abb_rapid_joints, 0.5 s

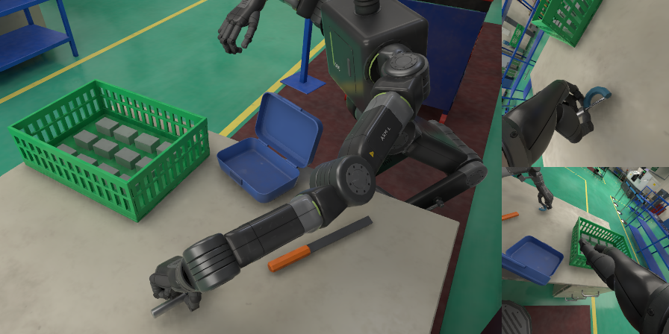R joints 127 38 -73 130 -90 83 -106, 391 -36 267, -4 12 -99, 91 42 1, 0, tips 65 95 80, 23 80 105, 4 85 111, -14 78 106, -32 69 91. L joints 83 42 -33 30 77 -84 -88, 656 494 17, 11 14 -98, -48 88 7, 3, tips 18 -33 106, 19 -60 108, 6 -43 69, -10 -40 61, -21 -39 55. Torso joints 130. Camera 628 934 727, -18 -73 -66, -97 25 0
T_ROB_R: MoveAbsJ [127.0,38.4,-72.8,129.5,-90.0,83.1,-106.3], vmax, fine, tool0;
T_ROB_R: g_MoveTo 0.0;
T_ROB_R: Set_thumb [64.8,95.4,79.6];
T_ROB_R: Set_index [23.4,80.3,105.0];
T_ROB_R: Set_middle [4.5,84.5,110.9];
T_ROB_R: Set_ring [-13.5,78.3,105.9];
T_ROB_R: Set_little [-31.6,68.8,91.0];
T_ROB_L: MoveAbsJ [83.4,42.2,-32.7,30.1,77.3,-83.8,-87.5], vmax, fine, tool0;
T_ROB_L: g_MoveTo 3.1;
T_ROB_L: Set_thumb [17.9,-33.3,105.8];
T_ROB_L: Set_index [19.3,-59.6,107.9];
T_ROB_L: Set_middle [6.1,-43.2,68.6];
T_ROB_L: Set_ring [-9.7,-39.8,60.9];
T_ROB_L: Set_little [-20.5,-39.0,54.7];
Set_torso [129.6];

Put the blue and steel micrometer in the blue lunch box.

T_ROB_R: MoveAbsJ [127.1,38.5,-72.8,129.6,-89.9,83.1,-106.3], vmax, fine, tool0;
T_ROB_R: Set_middle [4.5,84.4,110.9];
T_ROB_R: Set_ring [-13.6,78.2,105.8];
T_ROB_R: Set_little [-32.1,69.1,91.4];
T_ROB_L: MoveAbsJ [75.2,53.4,-31.9,66.9,79.3,-85.8,-52.5], vmax, fine, tool0;
T_ROB_L: g_MoveTo 0.0;
T_ROB_L: Set_thumb [19.5,-49.4,97.0];
T_ROB_L: Set_index [21.8,-41.4,96.6];
T_ROB_L: Set_middle [6.1,-43.3,63.7];
T_ROB_L: Set_ring [-9.7,-40.3,57.4];
T_ROB_L: Set_little [-21.0,-40.3,51.8];
